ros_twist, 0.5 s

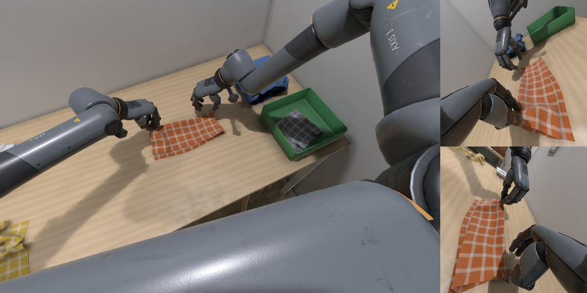R 580 -93 65, 1 -1 -100, 41 91 0, 37, tips 16 19 123, 26 73 125, 6 73 126, -15 71 121. L 540 109 78, -1 0 -100, -56 83 0, 0, tips 17 -40 124, 24 -56 124, 6 -53 126, -13 -48 121. Base. Camera 112 -17 662, 44 -12 -89, -26 -96 0

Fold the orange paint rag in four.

right_twist: {linear: {x: 0.018, y: 0.007, z: -0.043}, angular: {x: 0.00, y: 0.00, z: 0.00}}
right_gripper: {position: 0.036}
right_thumb: {thumb_x: 0.002, thumb_y: 0.002, thumb_z: 0.002}
right_index: {index_x: 0.000, index_y: 0.000, index_z: 0.000}
right_middle: {middle_x: 0.000, middle_y: -0.002, middle_z: -0.003}
right_ring: {ring_x: 0.000, ring_y: 0.000, ring_z: 0.000}
left_twist: {linear: {x: 0.000, y: 0.000, z: 0.000}, angular: {x: 0.00, y: 0.00, z: 0.00}}
left_gripper: {position: 0.000}
left_thumb: {thumb_x: 0.000, thumb_y: 0.000, thumb_z: 0.000}
left_index: {index_x: 0.000, index_y: 0.000, index_z: 0.000}
left_middle: {middle_x: 0.000, middle_y: 0.000, middle_z: 0.000}
left_ring: {ring_x: 0.000, ring_y: 0.000, ring_z: 0.000}
cmd_vel: {linear: {x: 0.000, y: 0.000}, angular: {z: 0.000}}
